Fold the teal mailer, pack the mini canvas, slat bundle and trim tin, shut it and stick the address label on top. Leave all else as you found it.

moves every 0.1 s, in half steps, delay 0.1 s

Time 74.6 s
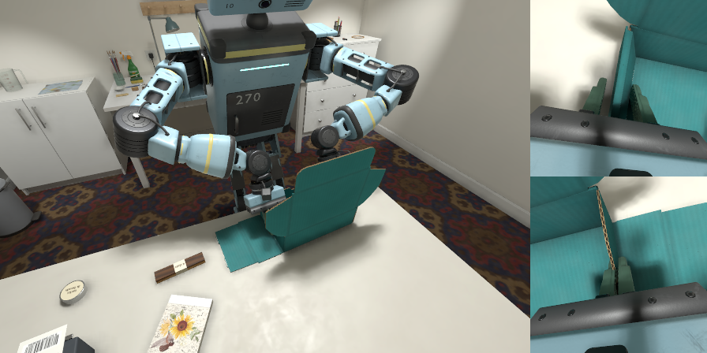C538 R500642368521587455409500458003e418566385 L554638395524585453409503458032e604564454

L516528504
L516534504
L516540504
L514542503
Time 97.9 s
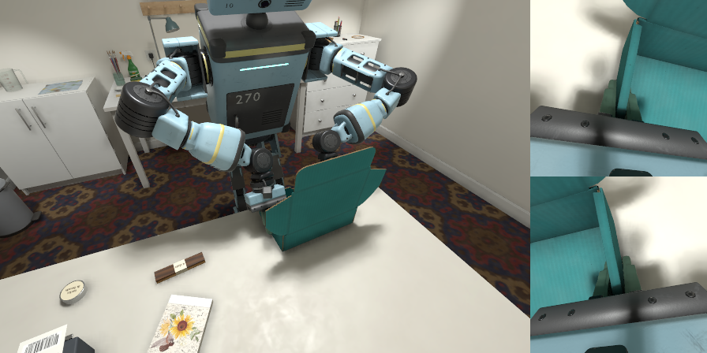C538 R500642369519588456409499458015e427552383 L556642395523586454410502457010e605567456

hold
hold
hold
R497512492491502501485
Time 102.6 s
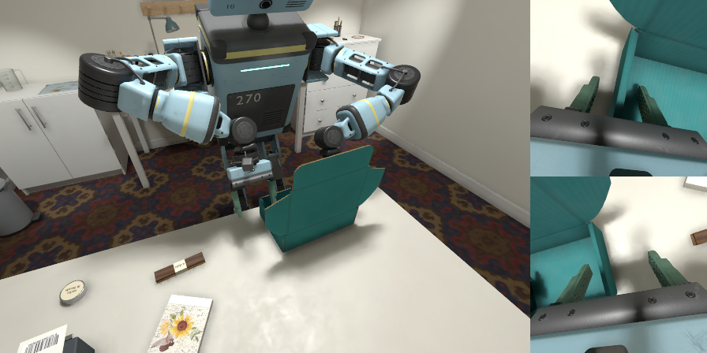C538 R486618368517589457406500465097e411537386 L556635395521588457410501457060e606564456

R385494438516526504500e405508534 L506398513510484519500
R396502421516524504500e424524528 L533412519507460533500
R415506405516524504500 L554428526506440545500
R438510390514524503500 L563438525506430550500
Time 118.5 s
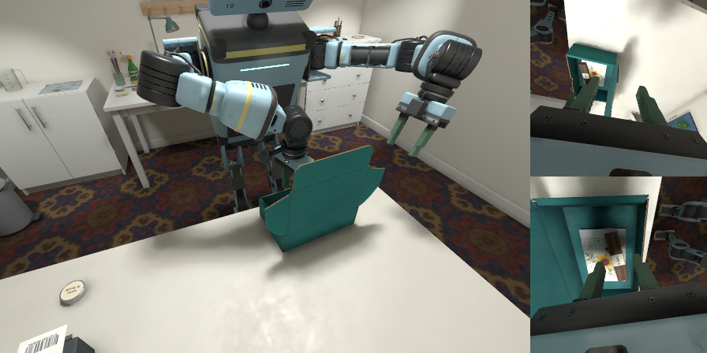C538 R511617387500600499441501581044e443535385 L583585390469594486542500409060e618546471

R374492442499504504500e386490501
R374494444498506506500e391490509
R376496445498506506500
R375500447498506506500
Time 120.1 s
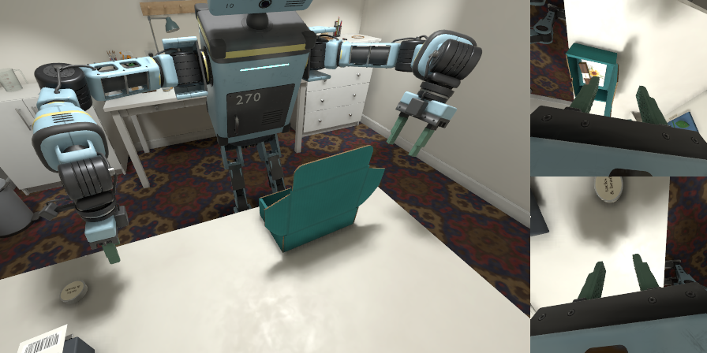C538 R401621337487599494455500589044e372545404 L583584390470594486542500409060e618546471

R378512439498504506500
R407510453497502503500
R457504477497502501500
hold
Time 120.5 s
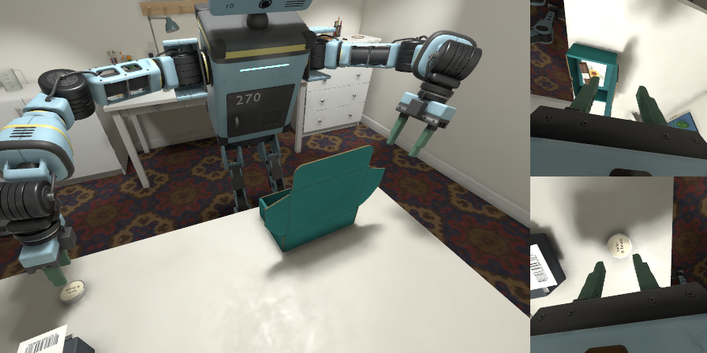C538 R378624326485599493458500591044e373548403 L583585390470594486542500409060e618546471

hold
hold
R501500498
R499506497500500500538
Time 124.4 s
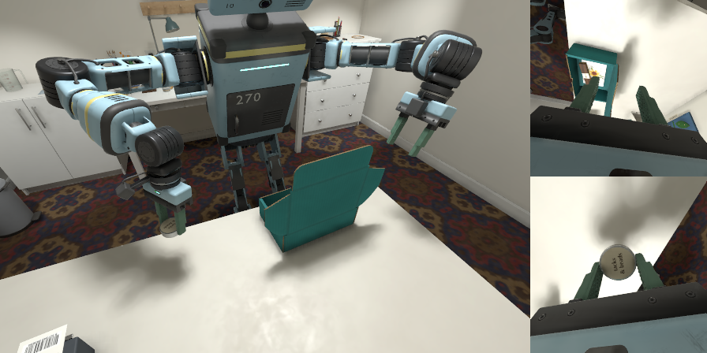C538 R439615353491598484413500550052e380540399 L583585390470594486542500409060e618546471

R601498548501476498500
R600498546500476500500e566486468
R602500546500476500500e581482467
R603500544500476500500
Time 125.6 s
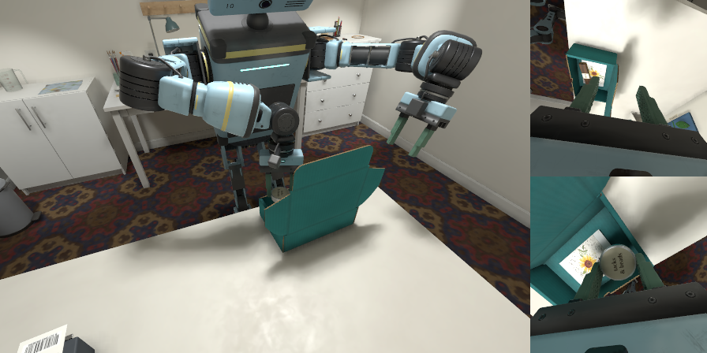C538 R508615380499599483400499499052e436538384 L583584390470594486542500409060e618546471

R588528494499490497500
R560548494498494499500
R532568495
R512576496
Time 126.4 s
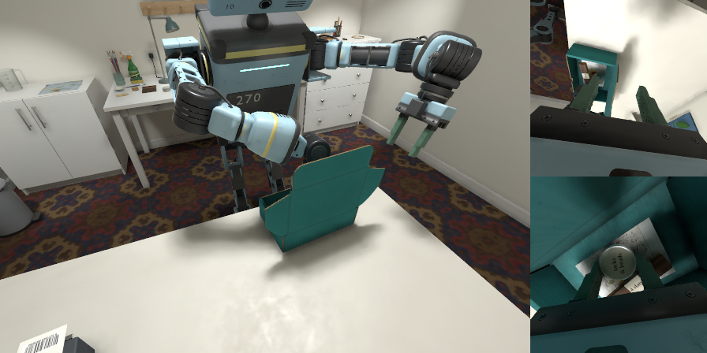C538 R528637380501598482400500492052e457553388 L583585390470594486542500409060e618546471

hold
hold
hold
R500504500500498500510
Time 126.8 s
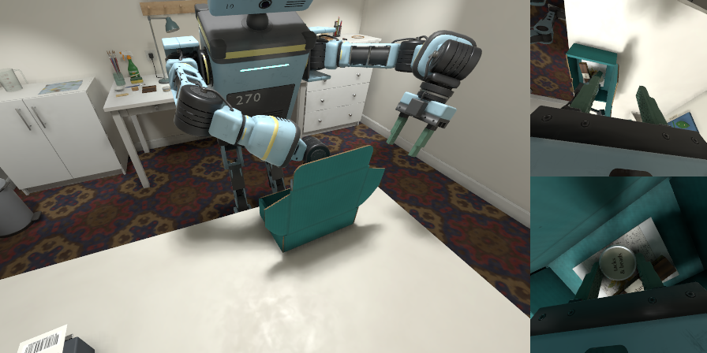C538 R528639380501598482400500492052e457554388 L583584390470594486542500409060e618546471

R500504500502498501508
hold
hold
R497474501
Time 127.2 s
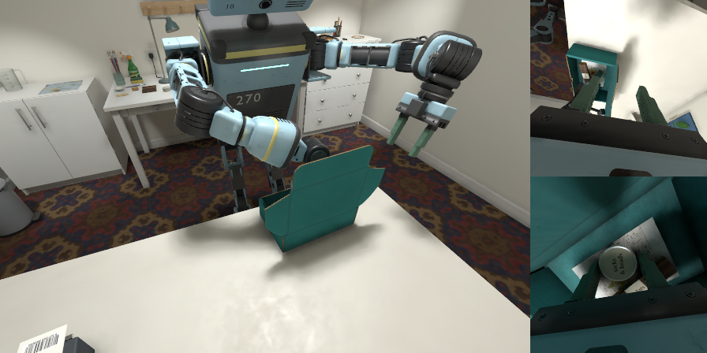C538 R528640380501599483400499491060e457555388 L583585390470594486542500409060e618546471

R496432505
R488406504503504497500
R472404500509512493500
R445422492518524488500
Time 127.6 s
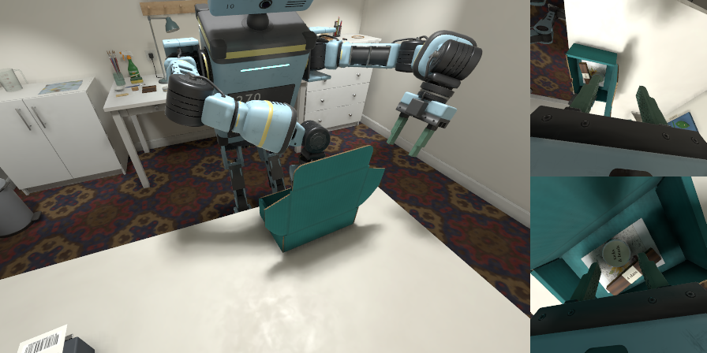C538 R526625381502599484400501494060e453547387 L584584390469594486542500409060e618546471

R415448482530536479500
R395468476538546474500
R388474473540550470500e338516503
R400476470540550470500e351518519
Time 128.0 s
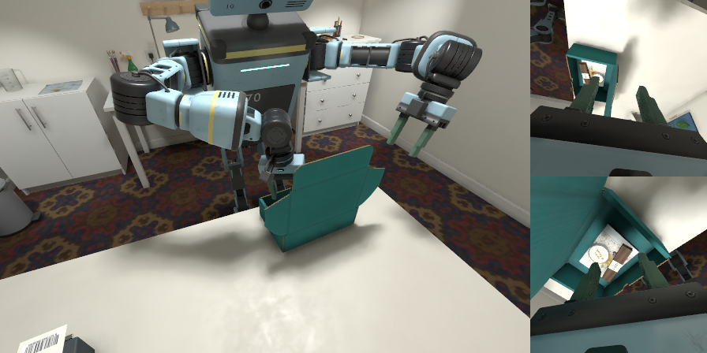C538 R507614376518598504404516524060e427544383 L583585390469594486542500409060e618546471

R416474461541552473500
R437474452541554473500 L480502490
R454474441542556474500 L441502470501500496500
R465472435543558474500 L410500456503500493500
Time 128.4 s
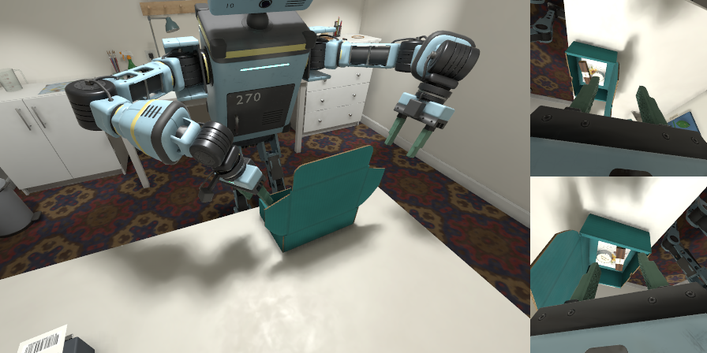C538 R490608367544588520427521565060e399549388 L580585389470594486542500409060e617546470

R473474431540558475500 L400498452506502491500
R487476424538556474500 L405500457505502493500e441484432
R503478415536554473500 L409500458502500494500e439484437
R524486411528540479500 L413504459e437490441
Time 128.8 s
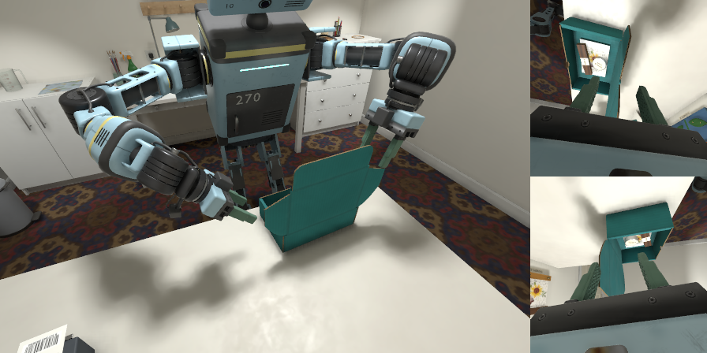C538 R485602351569569520466507594060e391555392 L559585379475596489541500409060e606543455

R549498414514522486500 L413506459502500501500e435494447
R565506437504508489500 L416506461
R571510472501498487500 L416508463
R555508496500494489500 L434506472500500500500
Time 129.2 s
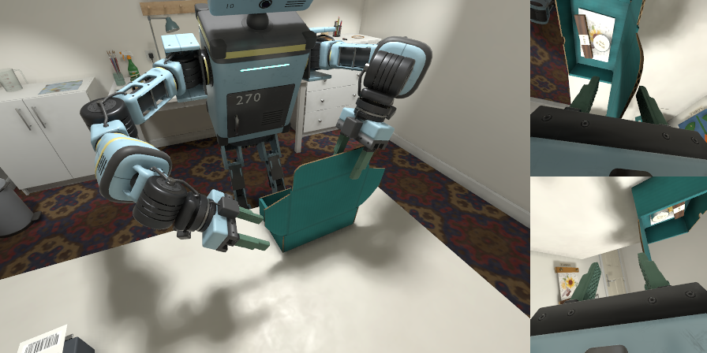C538 R496601335579558517480499598060e403560387 L540586370476597491542501409060e591542443

R526504504 L468502488
hold
hold
hold
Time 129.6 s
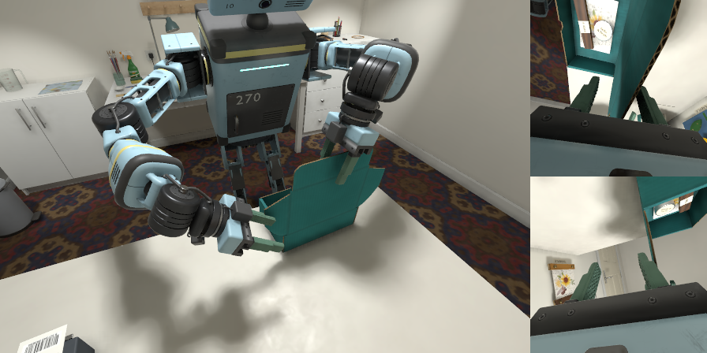C538 R501602336581555519478500598060e410563386 L534586367476597491542501409060e584542439

hold
hold
L500498500
hold
hold
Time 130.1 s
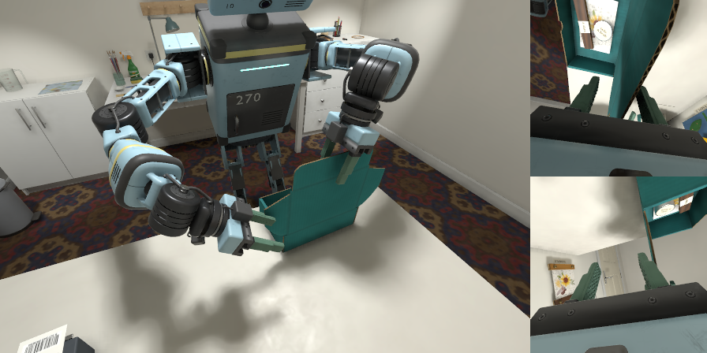C538 R501602336581556519478500598060e409563386 L534586367476597491542501409060e584542439

hold
L498500499500500500460
L498500499500500500460
L500500500500500500460
L500500500500500500460
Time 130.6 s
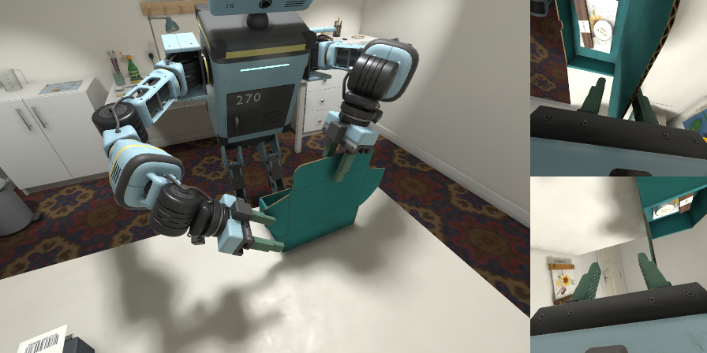C538 R501602336581556519478500598060e409563386 L534586367476597491542501409034e584542439

hold
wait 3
L500502500
L500506500
R497500514501498496500 L500508500
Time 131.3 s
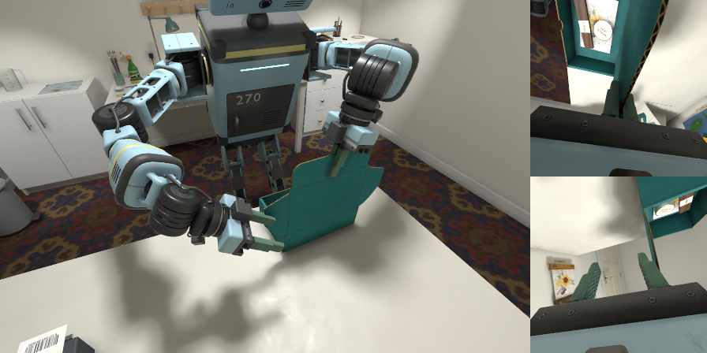C538 R501602336581556519478500598060e410563386 L534586367476597491541501409003e584542439

R490500537502494490500e464506510
R488498553505492483500e453514516
R498498561508488475500e463530518
R515498562509486471500e482538514
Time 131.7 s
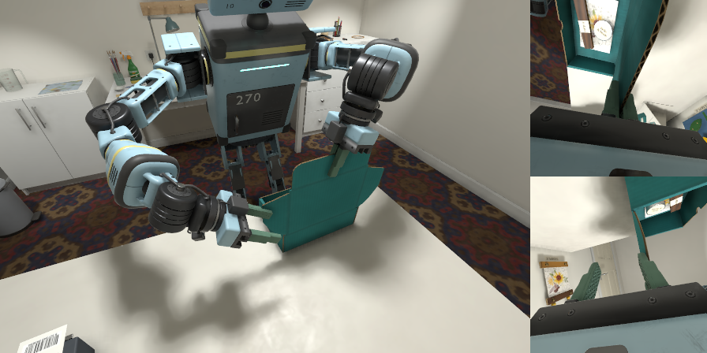C538 R499602343584549522474500597059e403564388 L534586367476597491541501409003e584542439

R531500559510484474500
R543500549509484476500
R552500537509486476500
R558500527509488478500
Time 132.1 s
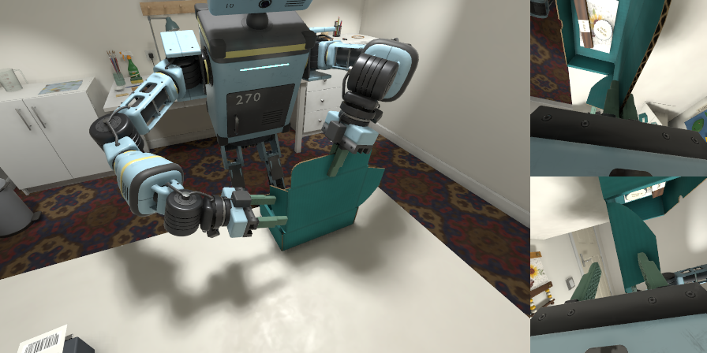C538 R504602355589530534464500593059e403573390 L534586367476597491540502409003e584542439

R560498521507492481500
R563496516508496486500
R563496514507498488500
R549496511504500491500
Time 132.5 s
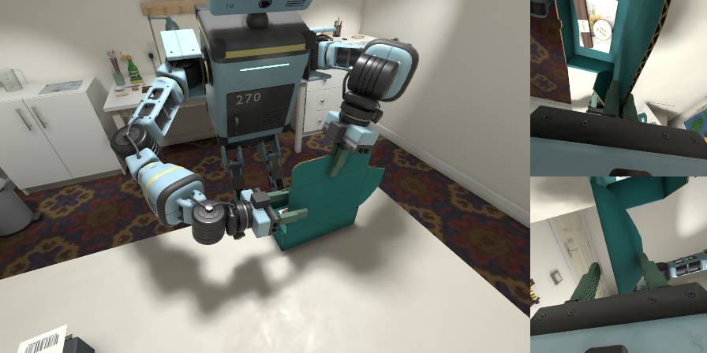C538 R516602359590515541458500591060e413580389 L534586367476597491541501409003e584542439

hold
R505500498
hold
hold
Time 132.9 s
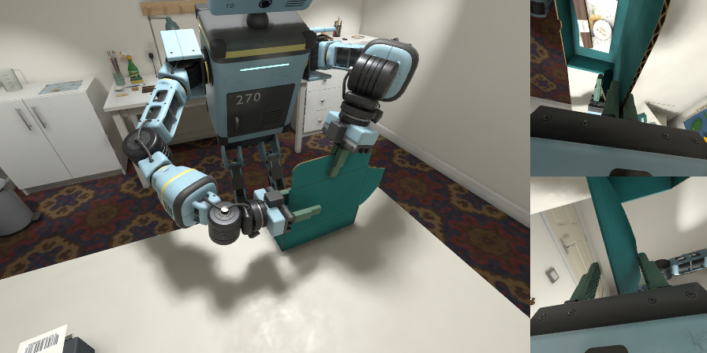C538 R523601361590510542458500591060e418582390 L534586367476597491541501409003e584542439

hold
R501500498500500500460
R501500498500500500460
R499500497500500500460
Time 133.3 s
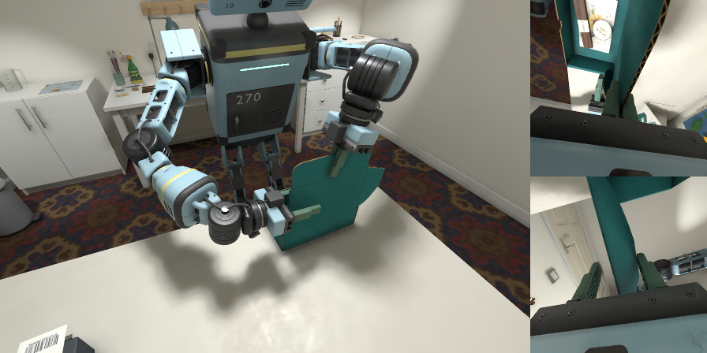C538 R523601361590510542458500591049e418582389 L534586367476597491541501409003e584542439

R499500497500500500460
R499500497500500500473
hold
hold
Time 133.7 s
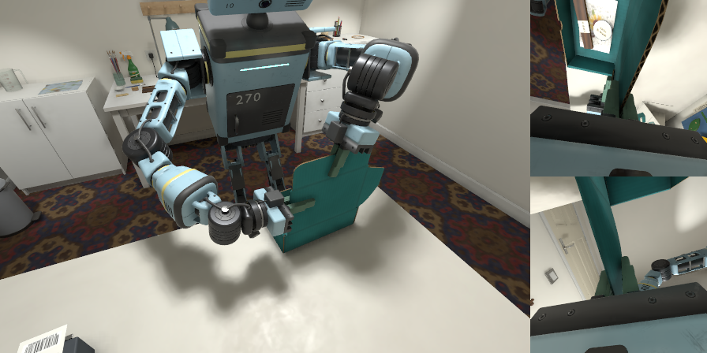C538 R523601361590510543457500590011e418582389 L534586367476597490542501409003e584542439

R500504494
R500510494 L499508502498500499500
L499506502478500489500
L497502503456500481500
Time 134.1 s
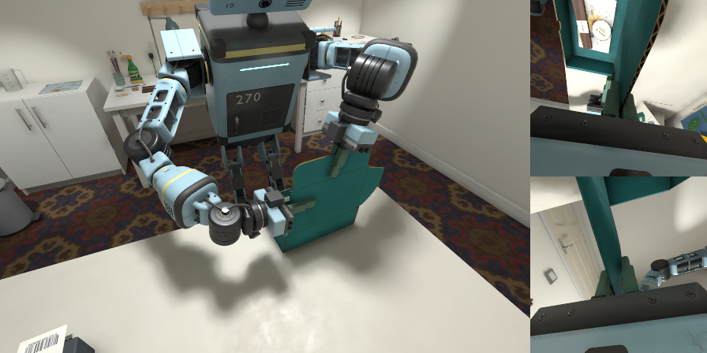C538 R523601361590510543457500590011e419582389 L534586367478597486542497409003e584542439

L496500505447500475500
L496500505446500474500
L496502505444500474500
L498502506444500472500
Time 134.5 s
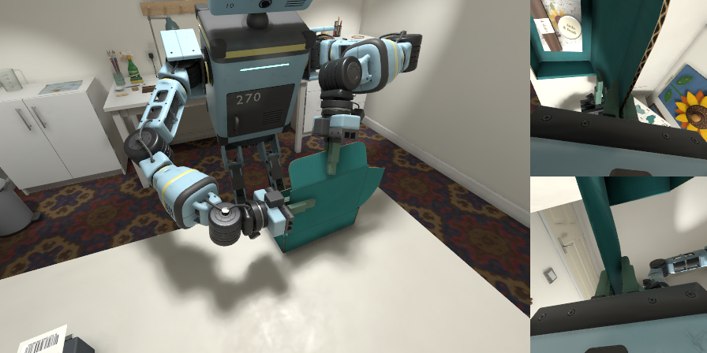C538 R523601361590510543457501590011e419582389 L534587368495586449538454420003e593538445

L499504504444500472500
L499502504448500473500
R499510497 L497500503470500484500
L497500501490500494500
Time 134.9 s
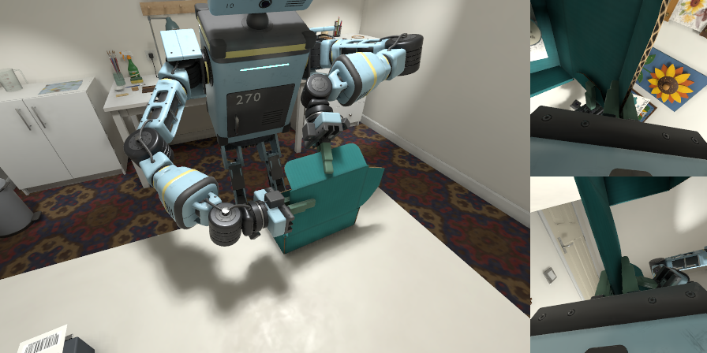C538 R523601361590510543457501590011e419582389 L533587368508559419526421445003e596540447

hold
hold
L500498500500500500540
L500498500500500500540
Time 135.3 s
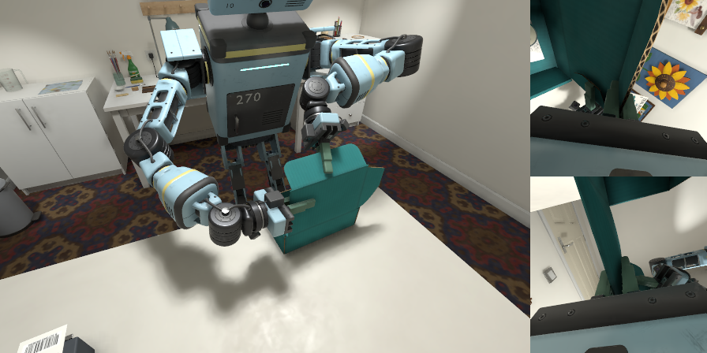C538 R523601361590510543457501590011e419582389 L533587368509557419525420446003e596540446

L498498499498500499540
L498502499498500499540
L500502500500500500529
hold
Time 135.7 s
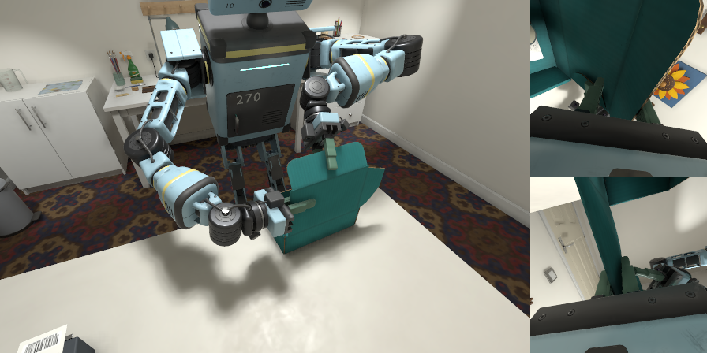C538 R523601361590510542457501590011e419582389 L533587368508557418525419446053e596540446

hold
hold
L497500503
L476494518506500502500
L454490536513500505500
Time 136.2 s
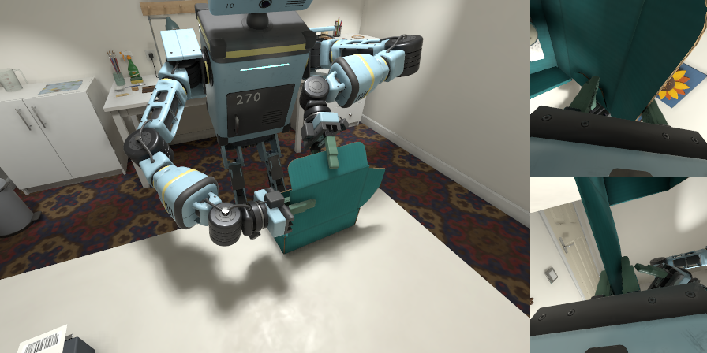C538 R523601361590510542457501590011e419582390 L533587369509558419525420446060e596540447

L448498546519500507500
L453514548522500511500
L469540535525500512500
L480564522529502514500e496522494
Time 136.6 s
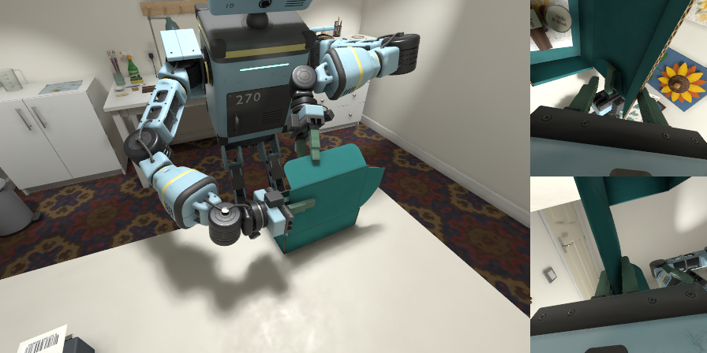C538 R523601361590510543457502590011e419582390 L523587379505569427530430436061e592539444

L493576506525502512500
L504562495520502510500
L517504511520504514500
L533440530520506521500
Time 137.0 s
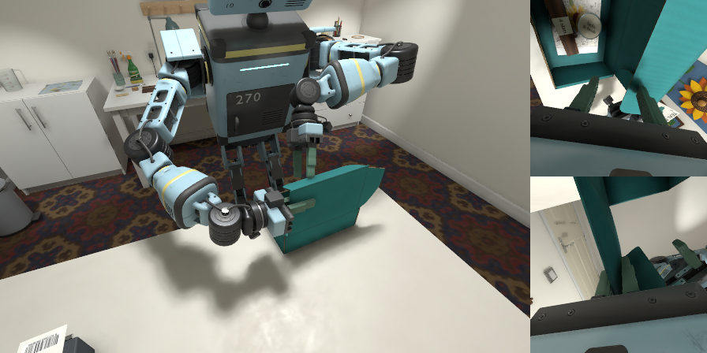C538 R523601361590510542457501590011e419582390 L522599381498580440535445424061e592544443

L545410539518506524500
L553410540520508527500
L581438529515510534500
L612472516510510540500
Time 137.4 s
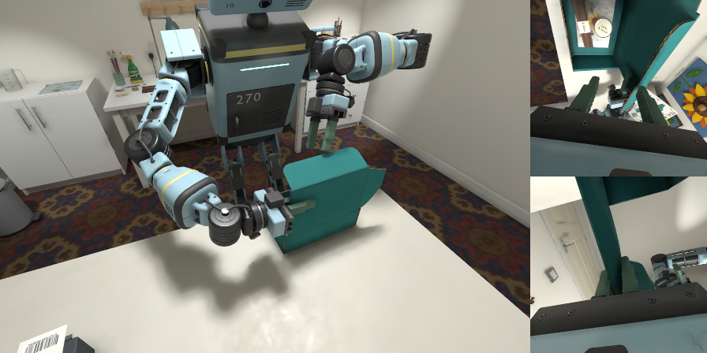C538 R523601361590509542458501591011e419582390 L532581389478585452539463416060e605539455

L631492510509508542500
L632498504509506542500e557546597
Re497496497 L619506476506498541500e530542561
L607516445504488540500e509542521
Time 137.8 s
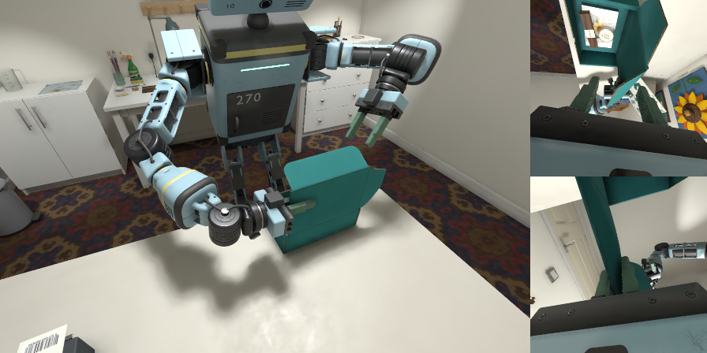C538 R523601360590509542458500591011e418583390 L559579391450577460544483412060e621549478

L592528418504476538500
L574544409504472534500
L546570436499482523500
L525590475496494516500
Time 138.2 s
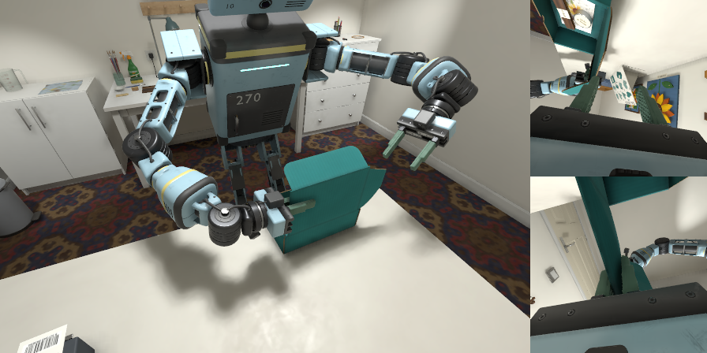C538 R523601360590509542458500591011e418582389 L577587374437562453560499420060e621558477

L505584508494500510500
L487560527493504508500
L469534540488508515500
L455514545485514522500
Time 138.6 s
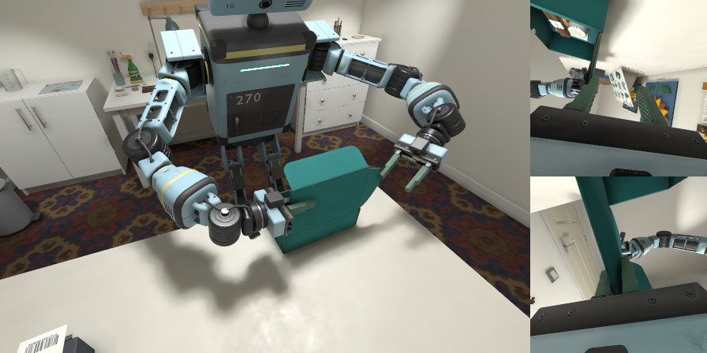C538 R523601361590509542458500591011e418582389 L577602377431553450559500419060e620570480

L440506537483516526500
L431504522483516526500e488540508
L428504502486516525500
L428502487487516523500
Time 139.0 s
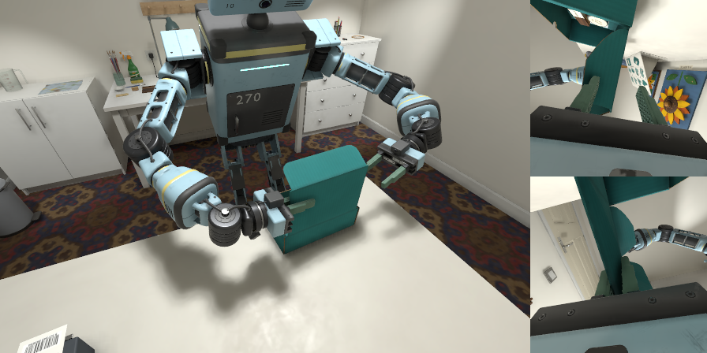C538 R523601361590509543457501590011e419582389 L564602383418532453550500413060e619579485

L433502474489514522500
L438500465490510520500
L441496460492506516500
L446494462496502511500
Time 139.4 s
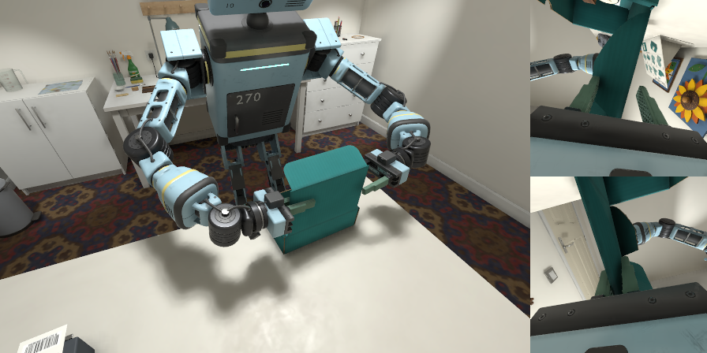C538 R523601361590509543457500590011e419582389 L551602378410514458542500409060e611588478

L465496475498500506500
hold
hold
L501500498
hold
